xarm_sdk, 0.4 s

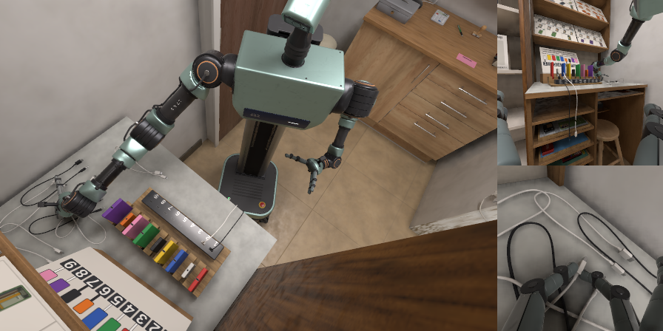R 491 -751 880, -5 -74 -68, -92 -22 31, 48, tips 0 -11 145, 12 103 128, -12 4 144. L 165 169 892, 56 -80 20, -81 -58 -5, 126, tips 0 96 132, 12 -103 128, -12 -103 128. Base. Camera 644 -96 1848, -44 4 -90, -15 98 12
right.set_servo_cartesian([490.8, -750.5, 880.4, 155.3, -41.9, -59.5])
right.set_gripper_position(323)
right.move_thumb(0.0, -11.1, 144.8)
right.move_index(11.5, 103.3, 127.9)
right.move_middle(-11.5, 4.4, 144.0)
left.set_servo_cartesian([165.3, 168.7, 891.8, -13.2, -78.2, 138.3])
left.set_gripper_position(850)
left.move_thumb(0.0, 96.1, 132.4)
left.move_index(11.5, -103.3, 128.0)
left.move_middle(-11.5, -103.3, 128.0)
base.move(0.0, 0.0, 0.0)

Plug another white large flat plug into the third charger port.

right.set_servo_cartesian([490.7, -750.7, 880.3, 155.3, -42.0, -59.4])
right.set_gripper_position(235)
right.move_thumb(0.0, -4.4, 140.0)
right.move_index(11.5, 103.3, 127.8)
right.move_middle(-11.5, -8.3, 136.0)
left.set_servo_cartesian([165.4, 168.8, 891.8, -13.2, -78.1, 138.3])
left.move_thumb(0.0, 96.0, 132.5)
left.move_index(11.5, -103.4, 127.9)
left.move_middle(-11.5, -103.4, 127.9)
base.move(0.0, -0.1, 0.0)
